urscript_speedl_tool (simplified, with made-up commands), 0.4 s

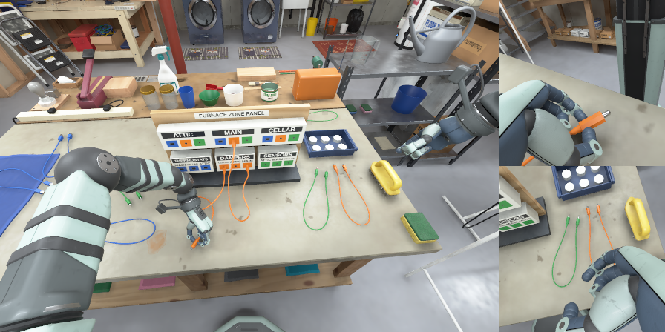R 333 332 330, -79 58 -20, 38 72 58, 20, tips 13 17 91, 14 62 92, 5 37 62, -8 34 55. L -167 662 249, -23 83 -50, -91 -1 41, 3, tips 14 -27 91, 15 -48 92, 6 -38 53, -8 -36 47. Base. Head 0 49. Camera 678, 0 75 66, 100 0 0

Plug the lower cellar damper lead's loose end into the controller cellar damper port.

right: speedl(in_tool([0.000, 0.000, 0.000, 0.00, 0.00, 0.00]), a=5)
right: rq_move(191)
right: set_thumb([0.000, 0.000, 0.000])
right: set_index([0.000, 0.000, 0.000])
right: set_middle([0.000, 0.000, 0.000])
right: set_ring([0.000, 0.000, 0.000])
left: speedl(in_tool([0.012, 0.000, -0.021, 0.00, 0.00, 0.00]), a=5)
left: rq_move(255)
left: set_thumb([0.000, 0.000, 0.000])
left: set_index([0.000, 0.000, 0.000])
left: set_middle([0.000, 0.000, 0.000])
left: set_ring([0.000, 0.000, 0.000])
set_base([0.000, 0.000, 0.000])
set_head([0.00, 0.00])
